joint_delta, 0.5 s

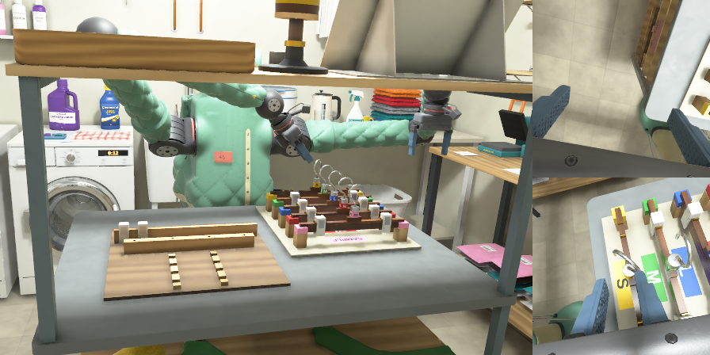R joints 132 25 -107 131 117 -30 6, 463 168 181, 0 63 -78, 100 0 0, 30. L joints 145 88 -116 119 106 -114 34, 515 564 209, 0 0 -100, 0 -100 0, 110. Torso joints 484. Base. Camera 1830 -346 500, -93 26 -26, 26 96 5

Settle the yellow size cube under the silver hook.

R518504419569073631944500 L499497499498501501500500 T499
